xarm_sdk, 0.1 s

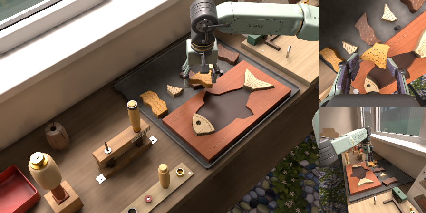R 688 153 93, 8 -2 -100, -27 -96 -1, 72. Base. Camera -25 446 876, 63 -14 -76, -29 -95 -7
arm.set_servo_cartesian([687.9, 153.0, 93.2, -179.7, -4.7, -15.7])
arm.set_gripper_position(509)
base.move(0.0, 0.0, 0.0)

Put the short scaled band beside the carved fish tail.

arm.set_servo_cartesian([660.6, 100.8, 91.2, -180.2, -4.6, -28.2])
arm.set_gripper_position(470)
base.move(-0.2, 0.0, 0.0)
